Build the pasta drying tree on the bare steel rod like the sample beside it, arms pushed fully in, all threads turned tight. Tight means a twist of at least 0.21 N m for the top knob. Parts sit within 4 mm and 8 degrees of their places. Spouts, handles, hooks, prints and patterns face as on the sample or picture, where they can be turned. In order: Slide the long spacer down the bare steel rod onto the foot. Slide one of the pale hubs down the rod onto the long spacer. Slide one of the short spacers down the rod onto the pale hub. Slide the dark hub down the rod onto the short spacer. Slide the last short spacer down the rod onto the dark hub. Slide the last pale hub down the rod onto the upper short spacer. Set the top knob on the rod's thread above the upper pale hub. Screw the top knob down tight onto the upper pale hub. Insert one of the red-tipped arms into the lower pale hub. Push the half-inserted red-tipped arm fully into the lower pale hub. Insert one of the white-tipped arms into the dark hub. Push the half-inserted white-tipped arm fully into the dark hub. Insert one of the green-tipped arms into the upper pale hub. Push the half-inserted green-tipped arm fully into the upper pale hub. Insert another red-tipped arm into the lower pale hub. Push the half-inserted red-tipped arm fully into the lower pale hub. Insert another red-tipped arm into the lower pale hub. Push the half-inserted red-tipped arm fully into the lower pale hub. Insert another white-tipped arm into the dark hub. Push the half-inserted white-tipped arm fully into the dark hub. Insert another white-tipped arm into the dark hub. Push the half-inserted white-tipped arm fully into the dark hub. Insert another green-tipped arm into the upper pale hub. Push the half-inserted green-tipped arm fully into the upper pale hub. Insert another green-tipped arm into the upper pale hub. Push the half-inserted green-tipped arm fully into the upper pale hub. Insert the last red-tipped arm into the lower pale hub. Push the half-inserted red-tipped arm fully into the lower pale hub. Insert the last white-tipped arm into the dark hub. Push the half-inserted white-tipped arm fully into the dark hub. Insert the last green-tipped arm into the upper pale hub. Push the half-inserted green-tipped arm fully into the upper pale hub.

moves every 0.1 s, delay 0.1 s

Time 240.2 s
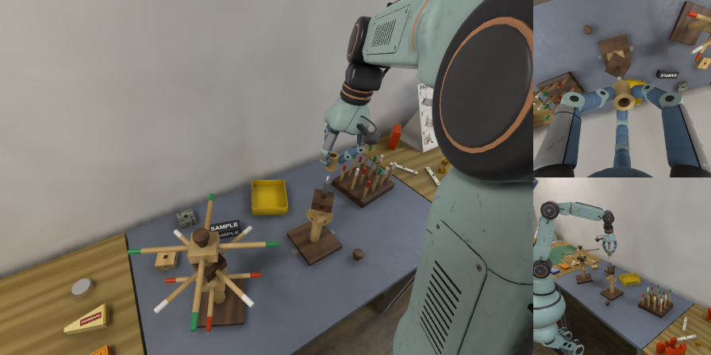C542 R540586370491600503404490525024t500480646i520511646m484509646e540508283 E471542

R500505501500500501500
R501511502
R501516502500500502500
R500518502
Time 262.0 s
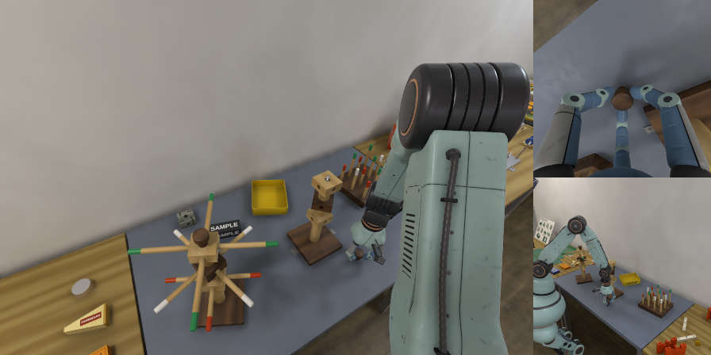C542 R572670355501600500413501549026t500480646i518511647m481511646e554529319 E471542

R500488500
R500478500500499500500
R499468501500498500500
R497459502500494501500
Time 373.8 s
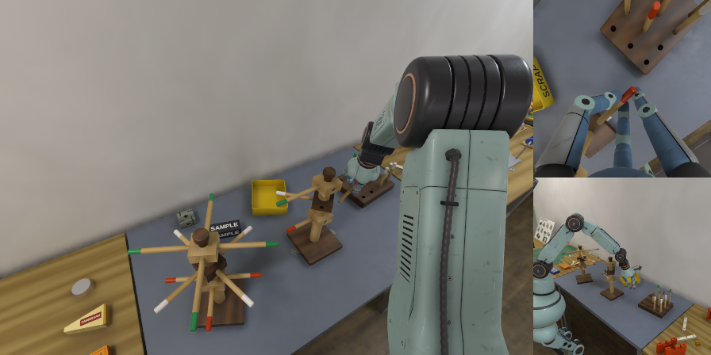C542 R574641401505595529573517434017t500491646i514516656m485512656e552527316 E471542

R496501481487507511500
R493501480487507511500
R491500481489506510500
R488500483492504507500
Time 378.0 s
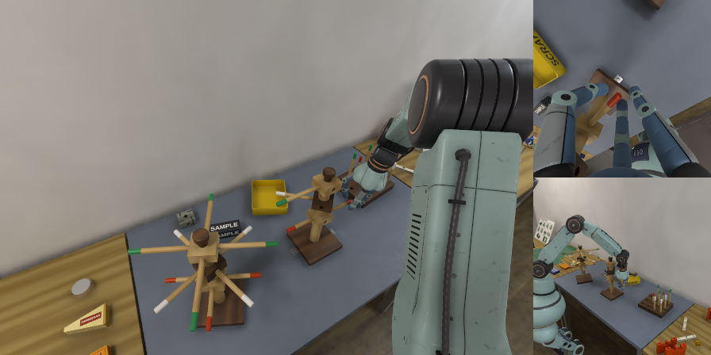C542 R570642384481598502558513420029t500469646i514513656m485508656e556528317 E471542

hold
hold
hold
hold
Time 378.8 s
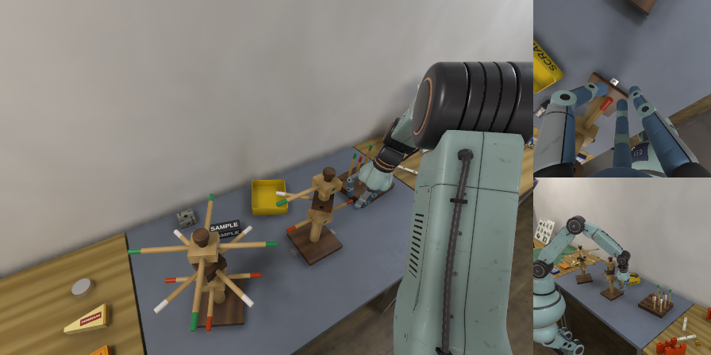C542 R573642384481598502555512417029t500468646i514513656m485508656e558529318 E471542

R502502489499508500500
R499501491499505500500
R495499493
R491498495
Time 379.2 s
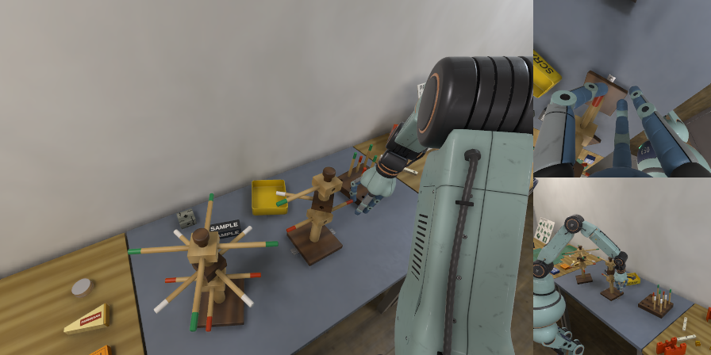C542 R574642379481598502546511412029t500468647i514513656m485508656e558527315 E471542

R489499495
R488500494
hold
hold
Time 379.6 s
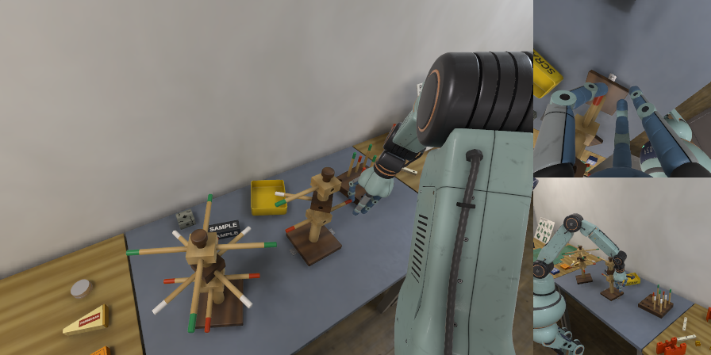C542 R571642378482598503544511411029t500468646i514513656m485508656e556525313 E471542

hold
R492501495
R491501495
R488501494
R486501493
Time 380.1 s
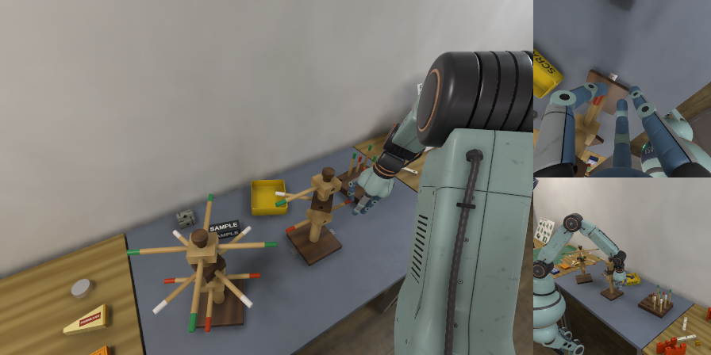C542 R571642378482598503544511411029t500468646i514513656m485508656e555525313 E471542

R484501492
R484501492
R487501493
hold
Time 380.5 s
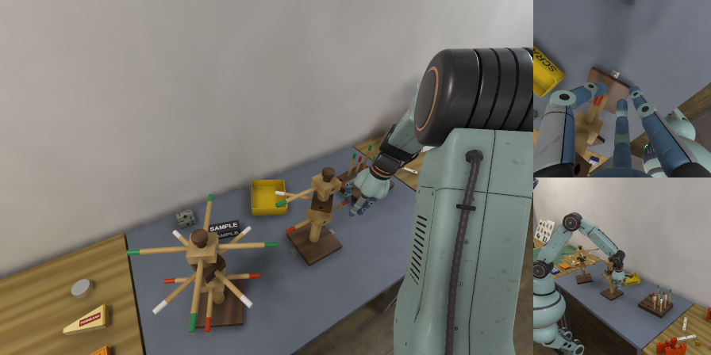C542 R568642377482598504543511411029t500468646i514513656m485508656e554524312 E471542

hold
R494501496
R500500498
R507495502
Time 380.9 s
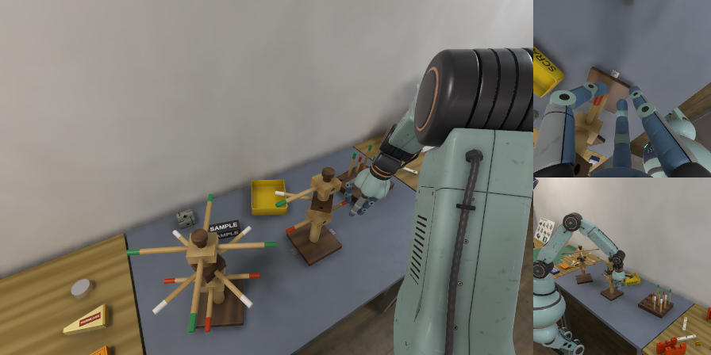C542 R569642377482598503543511411029t500468646i514513656m485508656e554524312 E471542

R513491506500497500500
R515487509503497497500
R513487510505496494500
R510489511508494490500
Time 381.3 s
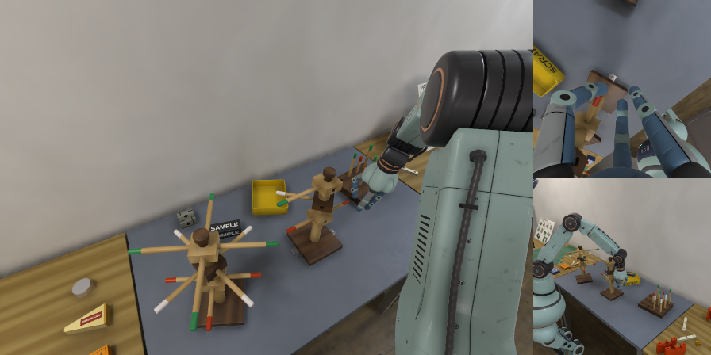C542 R575638380484599505547512413029t500468646i514513656m485508656e556525313 E471542

R507493512510493488500
R506496513511493487500
R506498513511493487500
R505499512511492487500
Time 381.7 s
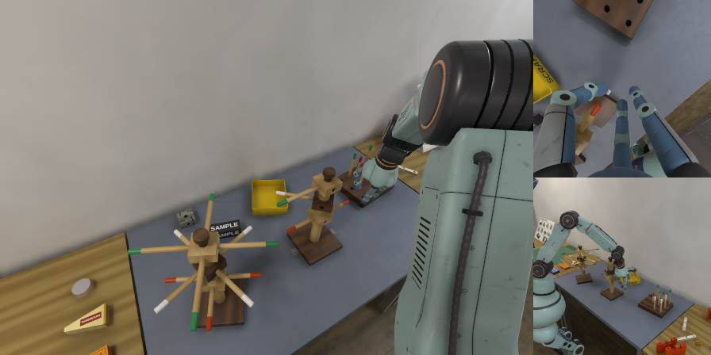C542 R579635386501598518558515420029t500468646i514513656m485508656e554521309 E471542

R504500512512492488500
R504501512512492488500
R505501512512491488500
R506502512512491489500
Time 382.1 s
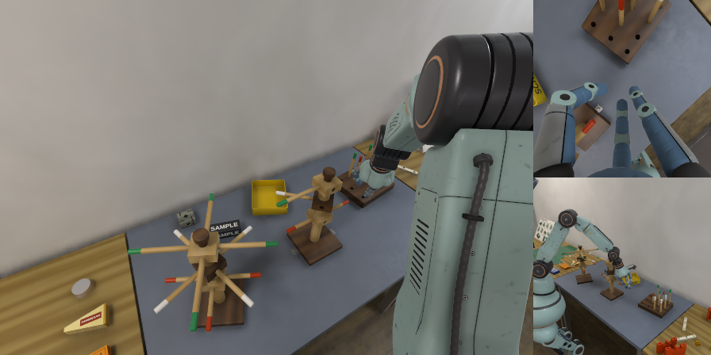C542 R581635392515592536570516430029t500468646i514513656m485508656e551520307 E471542

R507502511512491489500
R506502511512491490500
R503502511511491493500
R506502510511491492500
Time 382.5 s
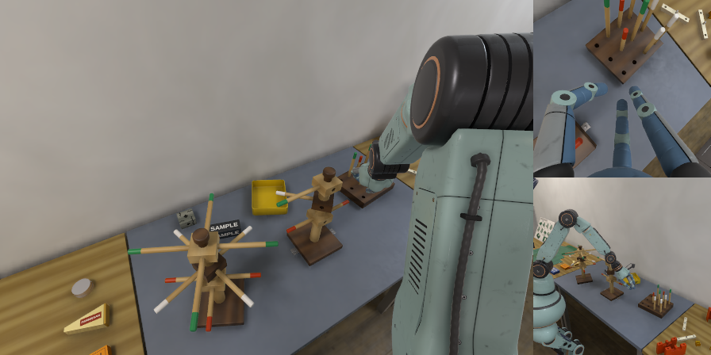C542 R583635397521582554581516444029t500468646i514513656m485508656e550520308 E471542

R509502510512490491500
R510502511512489492500
R508502511512488493500
R508502511513488494500
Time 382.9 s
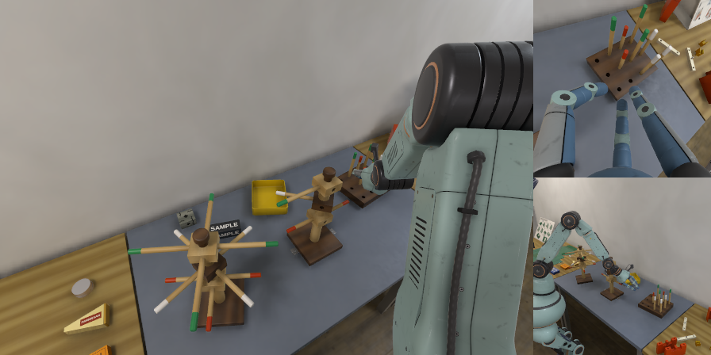C542 R587636403520569570591514460029t500468646i514513656m485508656e553522311 E471542

R509503511513488494500
R510503511513488494500
R510502511512488494500
R509502511512487495500
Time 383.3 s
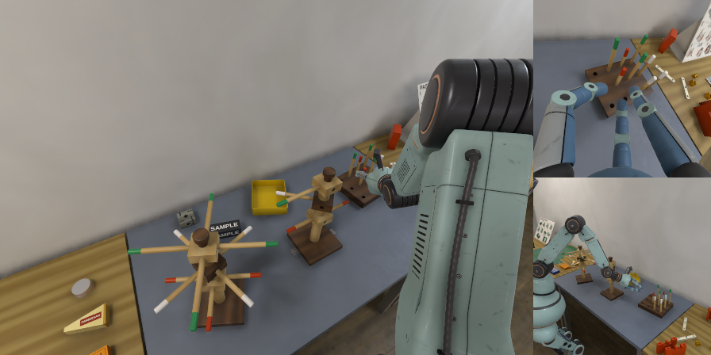C542 R590636408512553584597511479029t500468646i514513656m485508656e559528316 E471542

R509503511513487495500
R509504511513487495500
R509504511512487495500
R509505511512487495500
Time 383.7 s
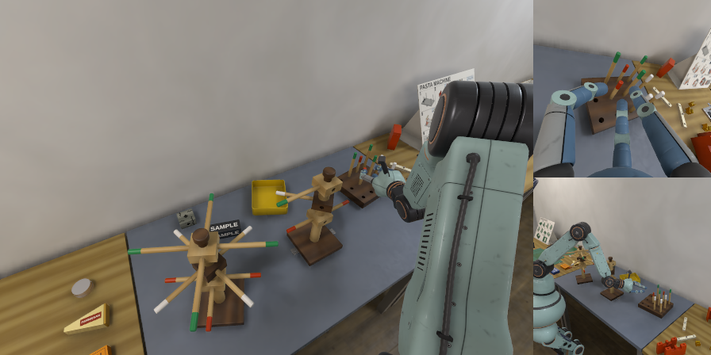C542 R593637413498536593600505500029t500468646i514513656m485508656e568536322 E471542

R508506511513487495500
R508507512513487495500
R507509513511488496500
R504511513509491497500
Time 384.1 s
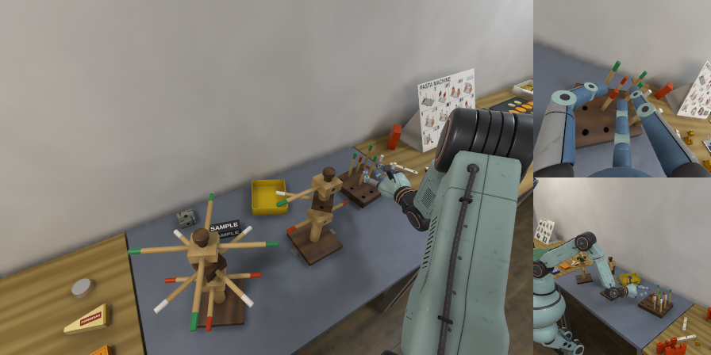C542 R597639418481520596598496520029t500468646i514513656m485508656e579548327 E471542

R501514512506494498500
R500512510503497499500
R499509508
R499505505
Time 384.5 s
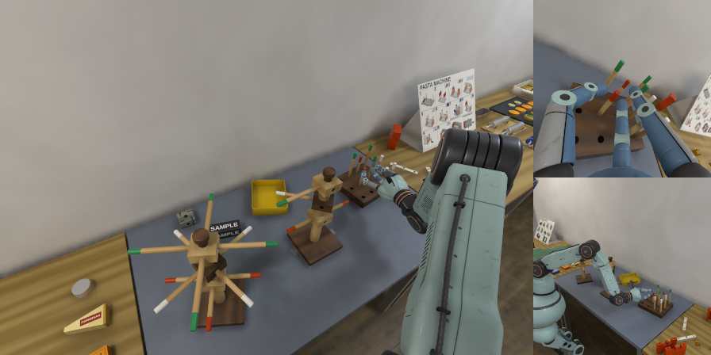C542 R597644423474513596596492527029t500468646i514513656m485508656e584560331 E471542

hold
hold
R500500500
R501504502
R501508505
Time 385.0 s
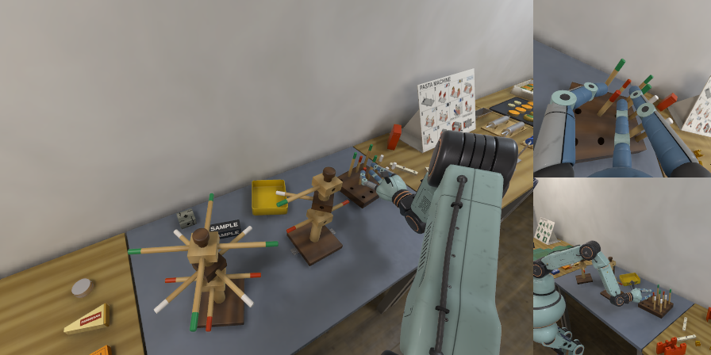C542 R597645424474513596596492527029t500468646i514513656m485508656e584561332 E471542

R501513509
R500517512501500500500
R497516513
R495513512
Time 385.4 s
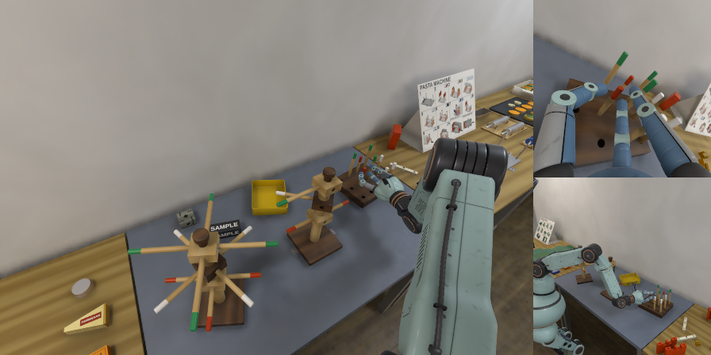C542 R597650427474512596596491527029t500468646i514513656m485508656e585567334 E471542

R496508508
R497505505
hold
hold
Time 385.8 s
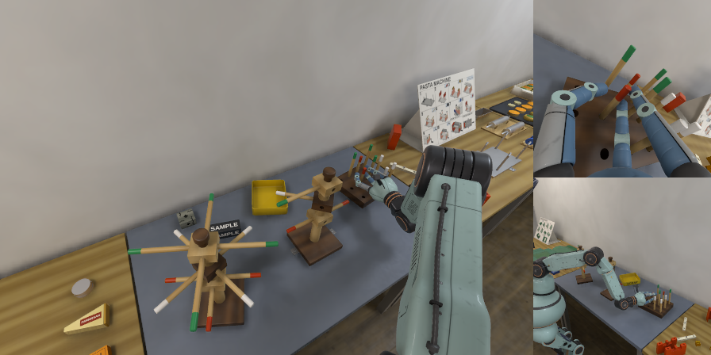C542 R595655431474512596596491527029t500468646i514513656m485508656e584572337 E471542

hold
Rt500493499
Rt500513497
Rt500508501
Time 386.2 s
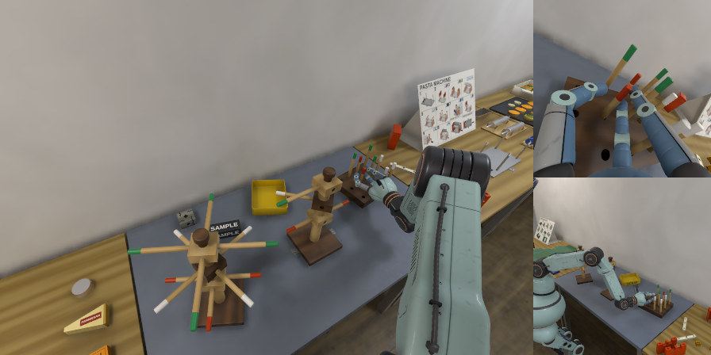C542 R595655431474512596596491527030t500466646i514513656m485508656e583572337 E471542

hold
Rt500507501
Rt500509499
Rt500509499
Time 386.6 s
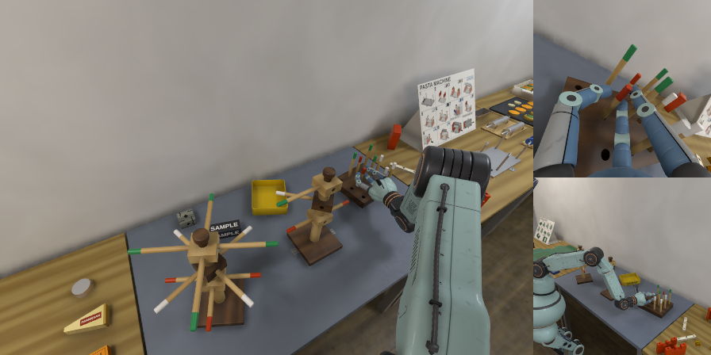C542 R595655431474512596596491527024t500476647i514513656m485508656e583572337 E471542

Rt500508500
Rt500507500
Rt500506500
Rt500506500
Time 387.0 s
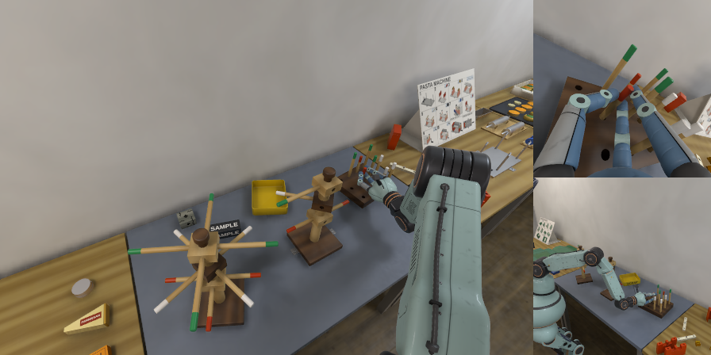C542 R595655431474512596596491527017t500487647i514513656m485509656e583572337 E471542

Rt500507499
R500499500t500508498
R500494500t500509497
R500488500t500508496
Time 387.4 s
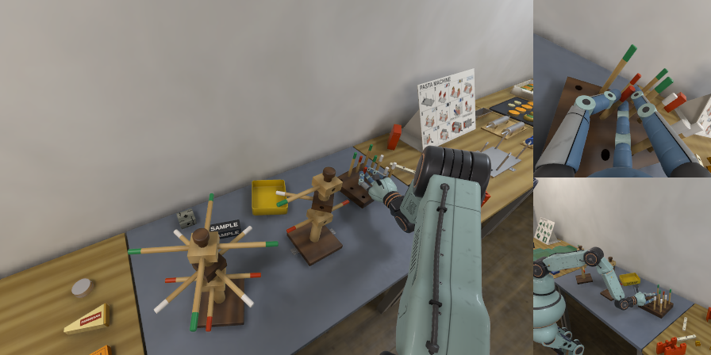C542 R595655431474512596596491527017t500490648i514515656m485511656e583572337 E471542

R500479500t500505496
R499472501499500499500
R494474500496501496500
R488481499492503494500
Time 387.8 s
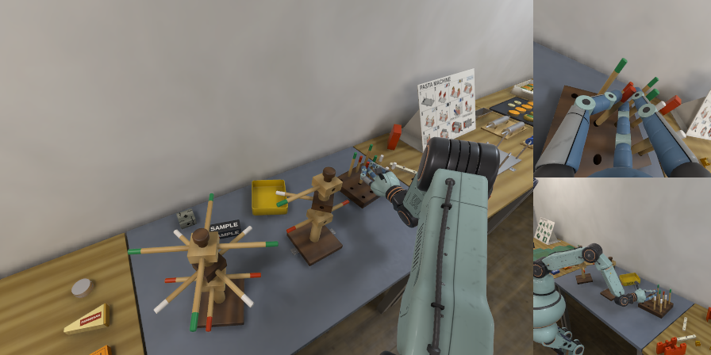C542 R595646431474513596596491527017t500491646i514516656m485512656e582565335 E471542

R482486498489504492500
R478490497487505491500
R476493497486506490500
R475495498486505490500
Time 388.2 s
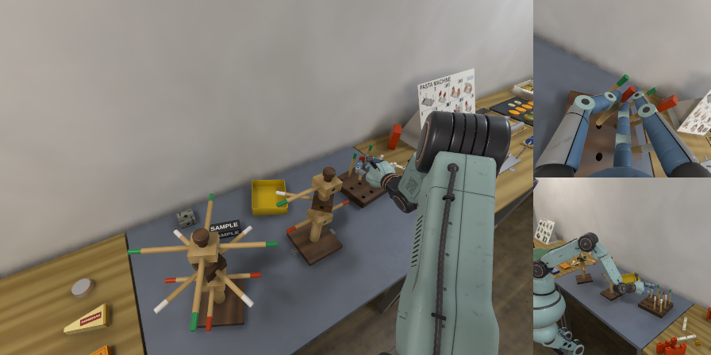C542 R588640431482529594596484523017t500491646i514516656m485512656e572550331 E471542

R474496498486505490500
R474497498485505490500
R473498498485504490500
R472498498485504490500
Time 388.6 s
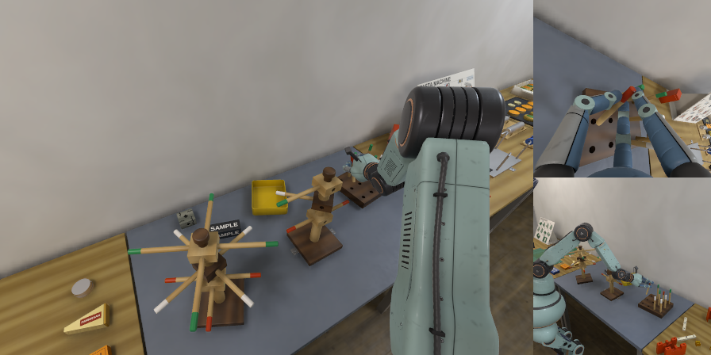C542 R578639429495550586594474520017t500491646i514516656m485512656e559539327 E471542

R472499498484504491500
R472499496483503492500
R471499494483501493500
R470500493483501494500
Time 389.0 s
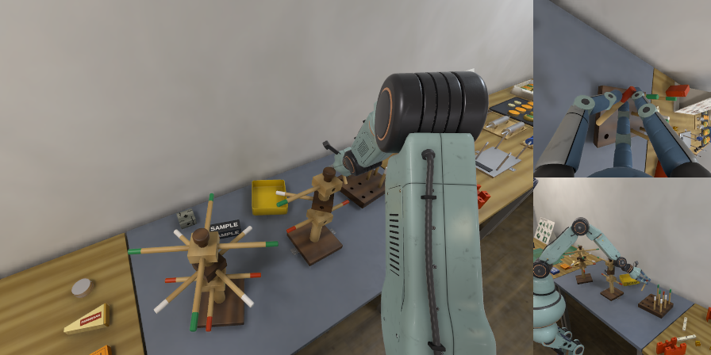C542 R566639428507568572591466523017t500491646i514516656m485512656e548533323 E471542

R469500492482500495500
R469501489482499496500
R468502487482498498500
R468502486482497499500
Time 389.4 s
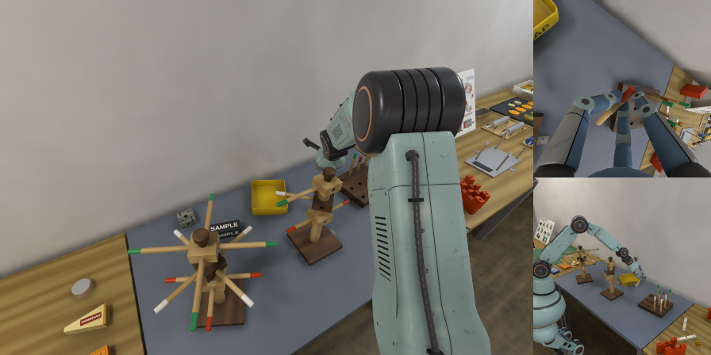C542 R553639424513584553589466532017t500491646i514516656m485512656e541532322 E471542

R469502484482496500500
R470501483482496500500
R471501483482496501500
R472502482482496501500
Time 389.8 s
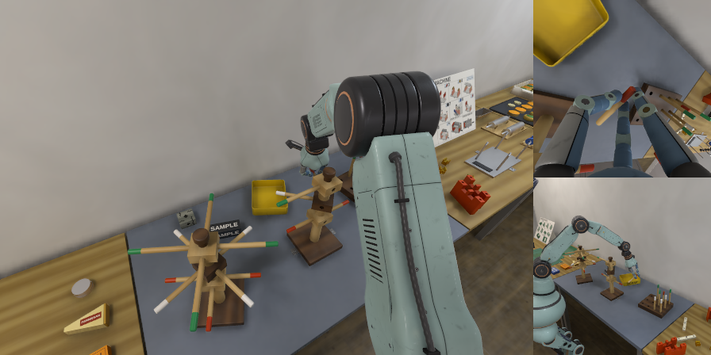C542 R539640416512595529586475544017t500491646i514516656m485512656e535535324 E471542

R473502481482496501500
R474502479482496502500
R479502478484496502500
R484501478486496502500
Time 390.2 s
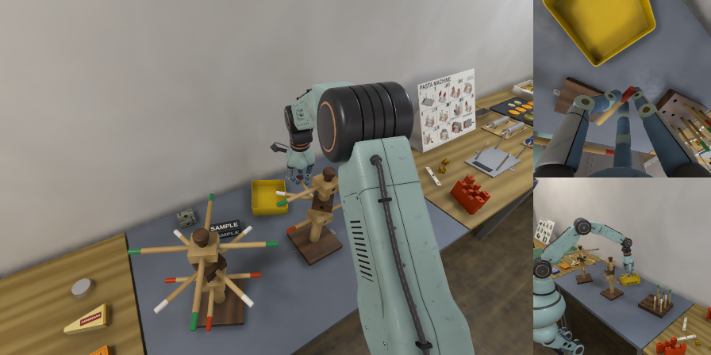C542 R528641407510599504584490554017t500491646i514516656m485512656e531539327 E471542

R493501479490498501500
R501500482494499501500
R504499486
R504500491499500500500
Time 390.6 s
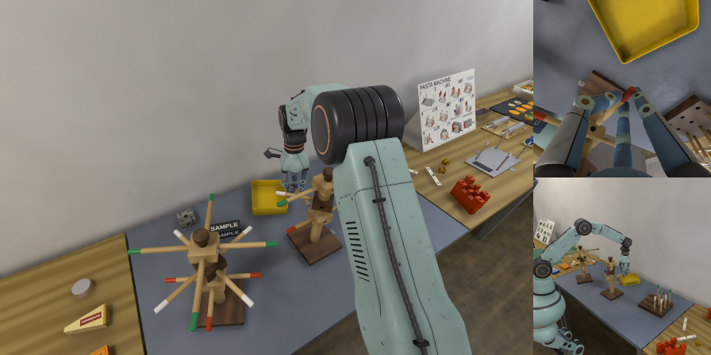C542 R523641398508599489582500558017t500491646i514516656m485512656e530540327 E471542

hold
R501500500499500500500
hold
hold
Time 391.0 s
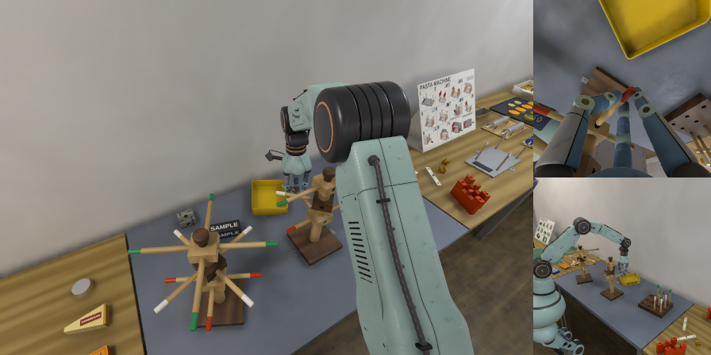C542 R524641395508599488581501558017t500491646i514516656m485512656e530539326 E471542

R501499498501500500500
R501499497501499500500
R502498497501499501500
R502499496501499501500
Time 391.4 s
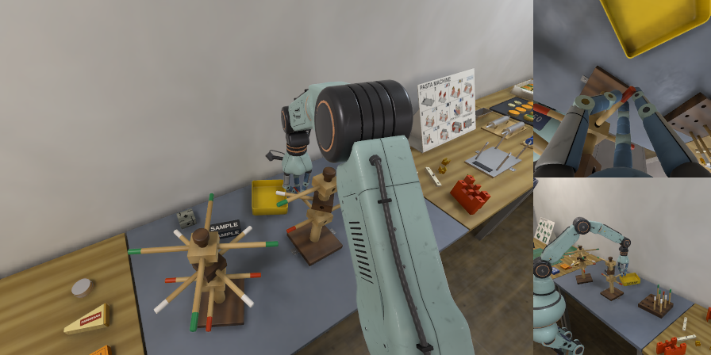C542 R525641395508599489581500559017t500491646i514516656m485512656e530538326 E471542

R503500497
R503502497500499500500
R503501496
R503499496
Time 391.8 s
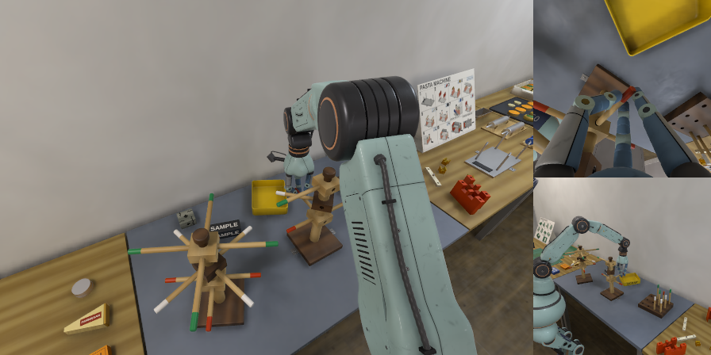C542 R526641393507599490580501560017t500491646i514516656m485512656e531536325 E471542

R505499497
R506500497
hold
Rt500499501
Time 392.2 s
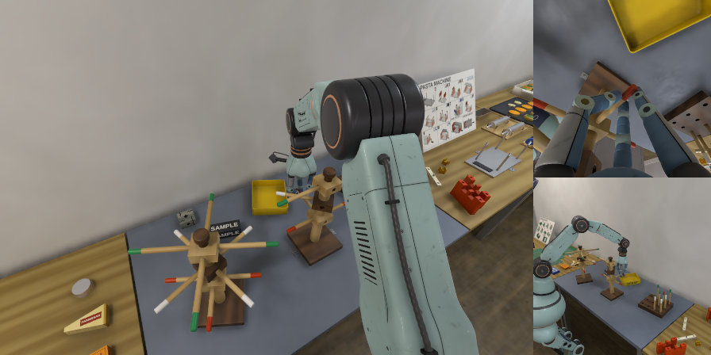C542 R528641392507599490580501560017t500491646i515516656m486511656e532535324 E471542

R502500499
Rt500499501
Rt500495499
Rt500495499m501498500
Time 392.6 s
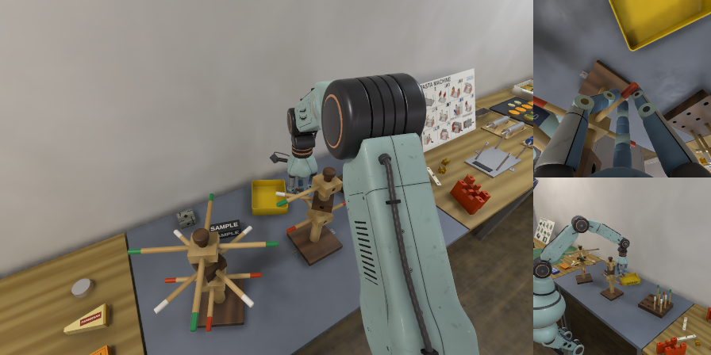C542 R528641392507599490580501560018t500488648i515515656m485510656e532535324 E471542

Rt500495499m500498500
Rt500495499m500499500
Rt500495499
Rt500493500
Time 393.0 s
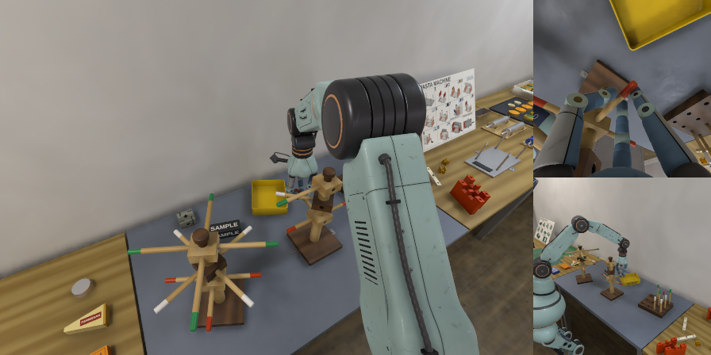C542 R528641392507599490580501560020t500482647i515513656m485509656e532535324 E471542

Rt500491501
Rt500490501
Rt500492500
Rt500495500
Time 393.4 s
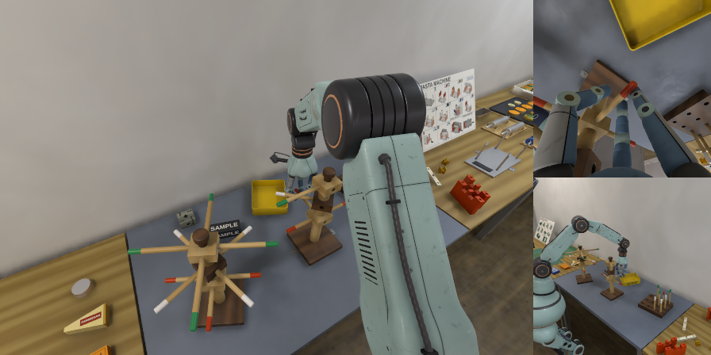C542 R528641392507599490580501560027t500472647i514513656m485509656e532535324 E471542

Rt500499500
Rt500502499
Rt500503498
Rt500499500
R501500501t500499500
R501500504
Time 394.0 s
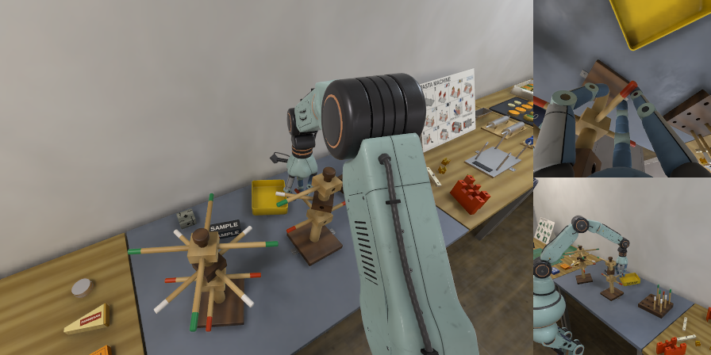C542 R528641392507599490580501560028t500470646i514513656m485509656e532535324 E471542

R497501511
R492501518t500501500
R489500523
R489501522
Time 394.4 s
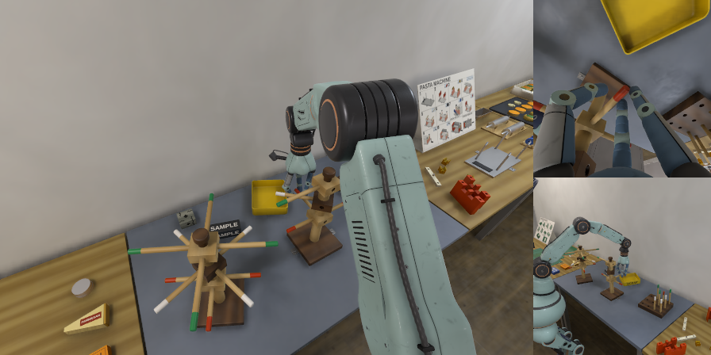C542 R527641397507599490580501560029t500469646i514513656m485508656e531538327 E471542

R493501513
hold
hold
hold
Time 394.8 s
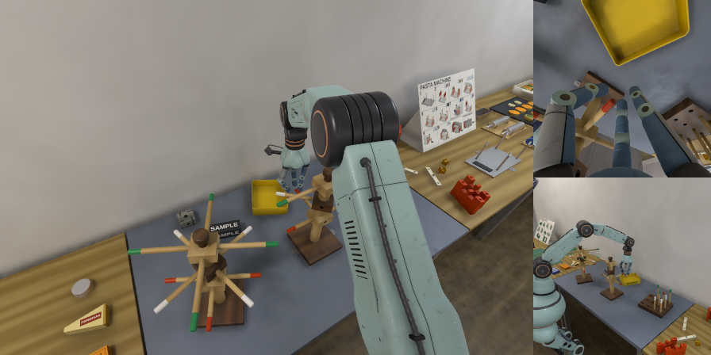C542 R524641403507599489580501560028t500469646i514513656m485508656e530544330 E471542

R503500502501502500500
R506501503501505499500
R510501504500508499500
R512501505500509499500
